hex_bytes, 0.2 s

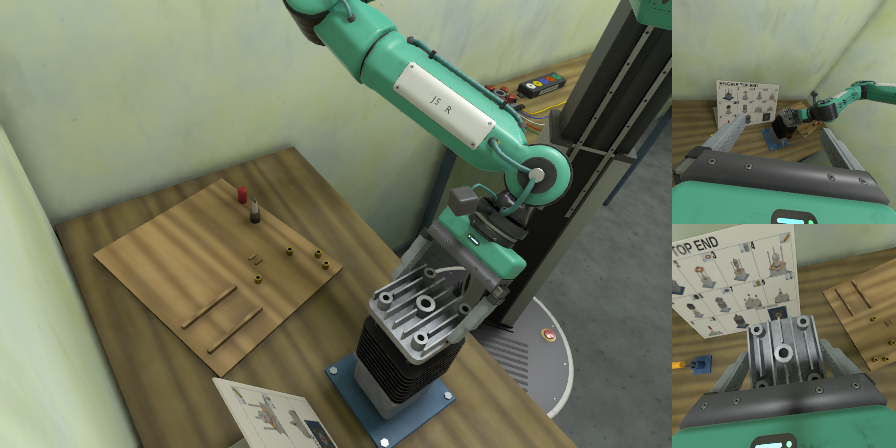R 175 500 343, -47 82 -33, -58 0 82, 100. L 538 233 184, -94 34 9, -1 -29 96, 110. Camera 754, 8 72 68, 99 -11 0

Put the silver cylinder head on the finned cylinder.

7C57FF84680080080029E800800800800800800000
